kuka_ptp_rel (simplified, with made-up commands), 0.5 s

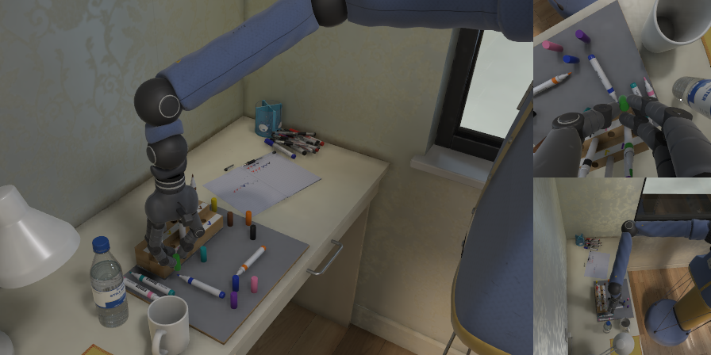R joints 78 23 -103 91 -72 -12 99, 746 -45 107, 0 0 -100, 53 85 0, 2, tips 0 -13 176, 15 16 178, -15 6 176. Torso joints 864. Base. Camera 151 670 922, 39 -74 -56, -87 -48 3

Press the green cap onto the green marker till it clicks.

PTP_REL {A1 5.84, A2 3.17, A3 2.61, A4 -1.82, A5 -0.91, A6 8.22, A7 -11.05}
GRIP(0.0)
SET_thumb({thumb_x 0.0, thumb_y 2.6, thumb_z -1.0})
SET_index({index_x 0.0, index_y -3.3, index_z -1.7})
SET_middle({middle_x 0.0, middle_y -1.7, middle_z -1.1})
SET_torso({t1 -1.4})
